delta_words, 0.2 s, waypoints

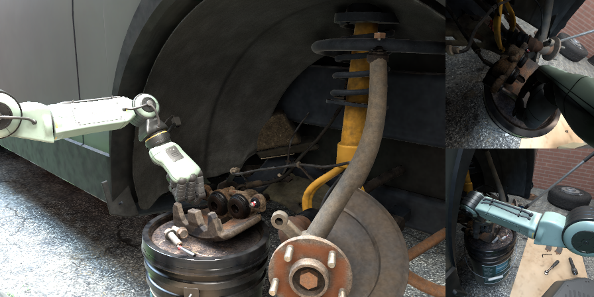R -90 421 1085, 3 98 18, 72 10 -68, 0, tips 24 46 128, 25 67 130, 8 54 75, -13 52 67. Camera 833, 0 25 97, 100 -1 0

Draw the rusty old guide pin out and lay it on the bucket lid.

R left 7 near 7 tipnear 2 ccw 1 tipleft 3t500506497i501493497m500500500r500500500
